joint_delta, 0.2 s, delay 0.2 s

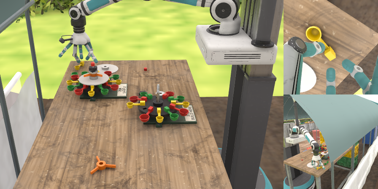R joints 20 73 42 0 65 94, 751 -245 44, 0 0 -100, -41 -91 0, 43, tips 0 -30 146, 112 -36 130, 18 24 147, -17 24 147, -113 -37 129. Torso joints 725. Base. Camera 434 1507 722, 0 -89 -46, -100 1 -1

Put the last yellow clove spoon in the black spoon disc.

R499503502500495500496t500502500i500500500m498497500r502497500l501500500 B500500500
